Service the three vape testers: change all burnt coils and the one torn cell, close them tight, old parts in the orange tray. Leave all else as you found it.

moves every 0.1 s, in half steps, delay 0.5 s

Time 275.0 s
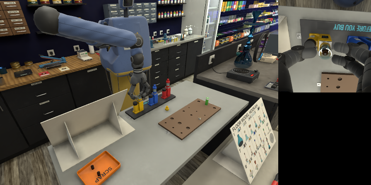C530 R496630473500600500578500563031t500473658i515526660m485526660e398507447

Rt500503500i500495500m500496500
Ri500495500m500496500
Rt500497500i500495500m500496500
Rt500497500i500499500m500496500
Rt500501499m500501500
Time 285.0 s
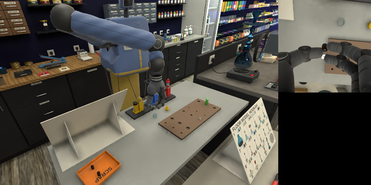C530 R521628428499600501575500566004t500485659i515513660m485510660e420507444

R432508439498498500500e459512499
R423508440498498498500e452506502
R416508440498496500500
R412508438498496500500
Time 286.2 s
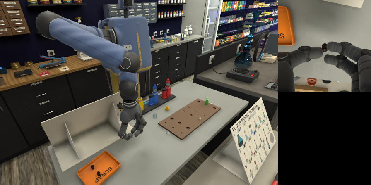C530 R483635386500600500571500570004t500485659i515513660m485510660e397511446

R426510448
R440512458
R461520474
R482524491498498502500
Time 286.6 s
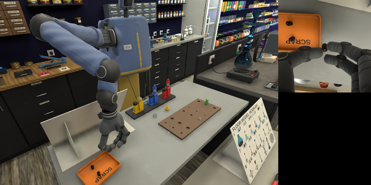C530 R463637371500600500569500572004t500485659i515513660m485509660e389517446

R496514499
R500502502498500500500
hold
hold
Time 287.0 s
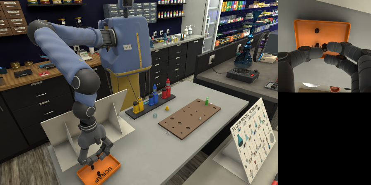C530 R447642360500600501569499572004t500485659i515513660m485509660e387521446

R502518502
R504542501e506552489
R502552502
R498546502
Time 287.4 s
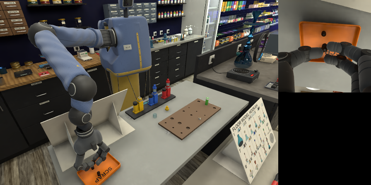C530 R446644359500600500568500573004t500485659i515513660m485509660e386522446

R501528504
R501516506t500501500
Rt500501500i500499499
Rt500499500i500501500m500504504
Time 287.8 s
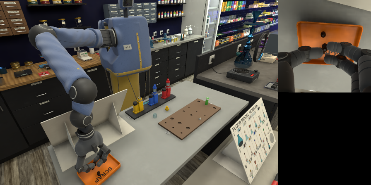C530 R447650359500600500569500573004t500485659i515513660m485509660e387529444

Rt500498500i500503500m500506505
Rt500496500i500504500m500508505
R498506502t500495500i500505500m500509506
Rt500495500i500505500m500516507
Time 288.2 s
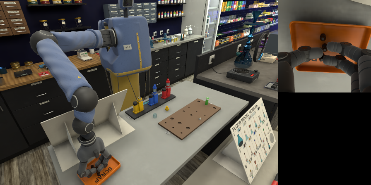C530 R447656359500600499568500573002t500485659i515513660m485506655e386531444

Rm500518508
Rm500519509
Rm500517509
Rm500504502
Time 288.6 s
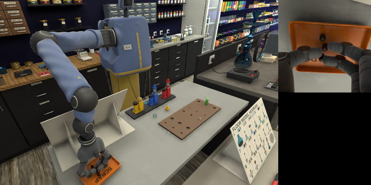C530 R446656359500600499568500573009t500481659i515517661m485508654e386531444

Rm500495498
hold
Rm500494498
hold
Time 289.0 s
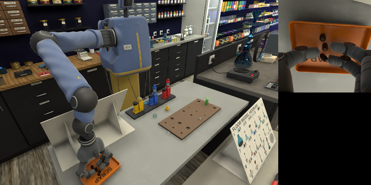C530 R446657359500600500568500573022t500478659i515521661m485524661e387532444

R500494502
R501484504
R503470504
R510462508
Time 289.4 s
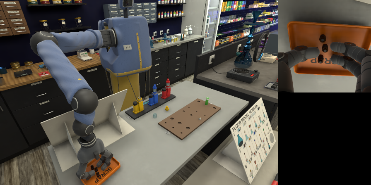C530 R446657359500600500568500573021t500478659i515521661m485522661e387531444

R519462515
R537472528
R558482543e518492497
R576488554500502500500e525494494
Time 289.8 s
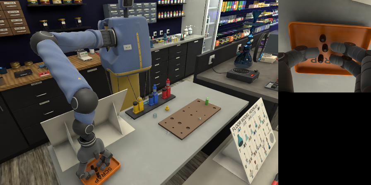C530 R446654359500600500569500573020t500478659i515521661m485521660e386530444

R586492562e527498493
R591496565500502500500e535506490
R591496565500502500500e539506489
R593494565e545506488
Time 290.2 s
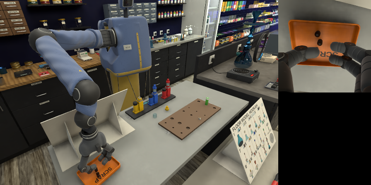C530 R454649365500600500569500573020t500478659i515521661m485521660e387527445

R588496564502504500500e545504490
R593496565e551506489
R593496565500504500500e553508489
R592496563e557506490
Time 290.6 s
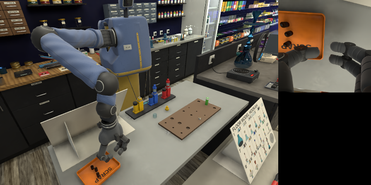C530 R473648378500600499570501572020t500478659i515521661m485521660e393525443

R592496563500502498500e561504491
R594496559502502498500
R595496556502504500500
R595496554
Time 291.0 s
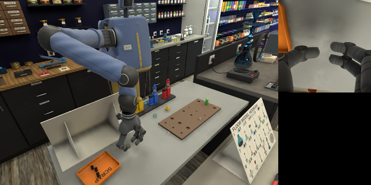C530 R493648391499600499572501570020t500478659i515521661m485521660e403525441

R597494554500504500500e577508497
R599496554e581504500
R600496551500502498500e584510502
R600496548500502498500e588510505
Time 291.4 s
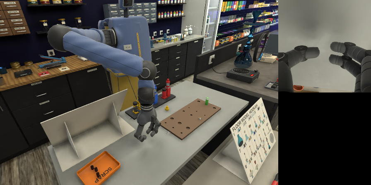C530 R510648402500600500573500569020t500478659i515521661m485521660e417526440

R600496548500504500500
R600496548
R602496547500502500500e594508516
R602496547500502498500e600484525
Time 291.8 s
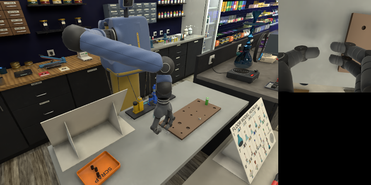C530 R531648413499600500574501567020t500478659i515521661m485521660e434526440

R602496549500502498500e599484529
R600494548498502500500e599500531
R599496546e595512532
R593500543500502498500e584518530
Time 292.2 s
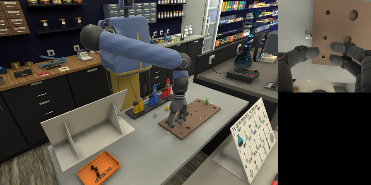C530 R556647424499600500576501565020t500478659i515521661m485521660e454527442

R578506537e574522528
R551514526
R531520517
R512512508
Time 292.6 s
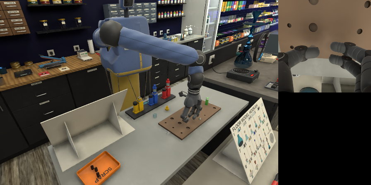C530 R575647433499600500577501564020t500478659i515521661m485521660e476525449

hold
R500496502
hold
R500502502
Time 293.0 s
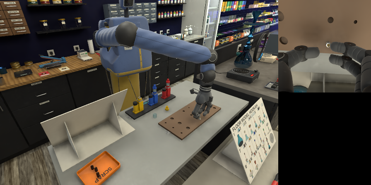C530 R589650439500600500578500563020t500478659i515521661m485521660e487529454

R500516500500502500500
R502530500
R502528502
R500518502
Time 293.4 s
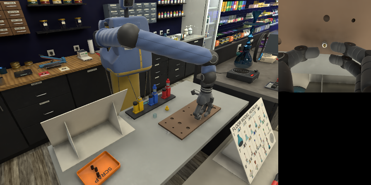C530 R590651440500600500577500563020t500478659i515521661m485521660e487529454

R500506502
hold
Rt500503500i500496500m500496500
Rt500504500i500495500m500495500
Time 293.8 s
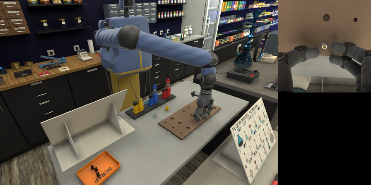C530 R591656440500600500578500563020t500478659i515521661m485521660e488533453

Ri500495500m500495500
Rt500504500i500495500m500495500
Ri500495500m500495500
Rt500503500i500495500m500495500
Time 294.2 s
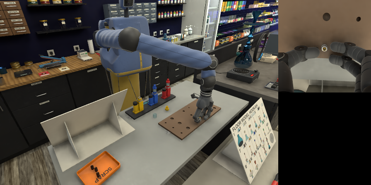C530 R591657439500600500578500563019t500478659i515520660m485520660e488534453

Rt500503500i500499500m500495500
Rt500499500i500501500m500495500
Rt500499500i500499500m500501500
Rt500501499i500498499m500501499
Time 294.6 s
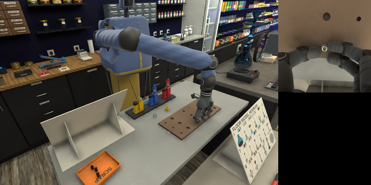C530 R591657439500600500578500563009t500483658i515515660m485514660e488534453

Rm500502500
R498500502m500499500
Ri500498500m500499500
hold
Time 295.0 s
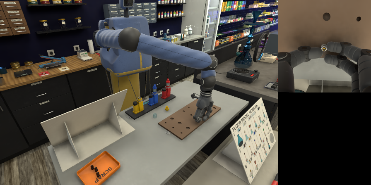C530 R591657439500600500578500563005t500484658i515513660m485509660e488534453

hold
R500486502
R498472502
R493460505
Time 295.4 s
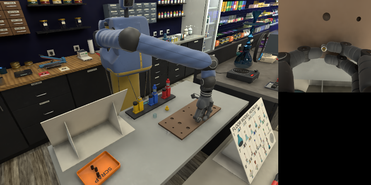C530 R591657439500600500578500563004t500484658i515513660m485510659e488534453

R483458509i500497499
R460462517e465472488
R437466525
R416466531
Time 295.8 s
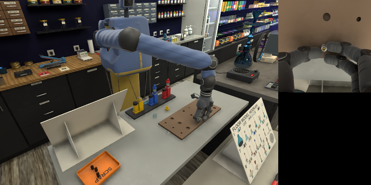C530 R591655439500600500578500563004t500484658i515513660m485509659e487532453

R405468535
R401468536
R403472537e416472482
R403472537e424444495
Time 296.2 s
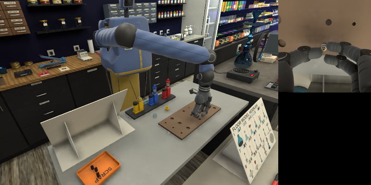C530 R584647442500600499578500563004t500484658i515512660m485509659e478525450

R401470538e420444498
R401468538e414464495
R401470536e412478495
R403472535
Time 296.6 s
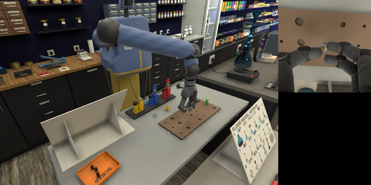C530 R564641449501600499578500563004t500484658i515512660m485509659e458520445

R403470537
R403470537
R401470538e408484506
R401472538e406484510
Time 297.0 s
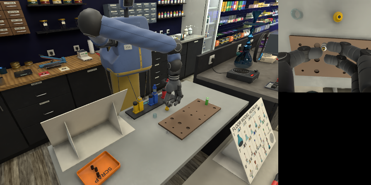C530 R543635456501600499578500563004t500484658i515512660m485509659e439509444

R407474537e409490512
R418482531e421496512
R433490526
R458504517
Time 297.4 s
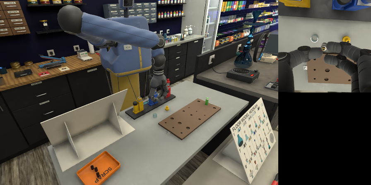C530 R518629464501600499578500563004t500484658i515512660m485509659e418506445

R481516509
R495512505
hold
hold
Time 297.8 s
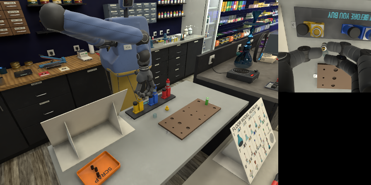C530 R502625470501600499578500563004t500484658i515512660m485509659e401504447

R500502500
R502506498
R502506498
R502506500
